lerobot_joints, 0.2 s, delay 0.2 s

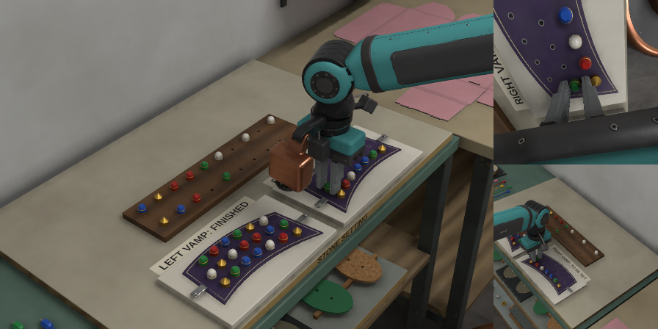R joints -36 -12 123 0 69 -73, 427 264 849, 0 0 -100, -94 -33 0, 18. Camera -405 901 1648, 70 -40 -59, -51 -86 -3
{"j1.pos": -35.9, "j2.pos": -11.8, "j3.pos": 123.1, "j4.pos": -0.2, "j5.pos": 68.7, "j6.pos": -73.4, "grip.pos": 16}

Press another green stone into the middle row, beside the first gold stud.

{"j1.pos": -35.9, "j2.pos": -12.3, "j3.pos": 121.5, "j4.pos": -0.1, "j5.pos": 70.7, "j6.pos": -73.5, "grip.pos": 16}
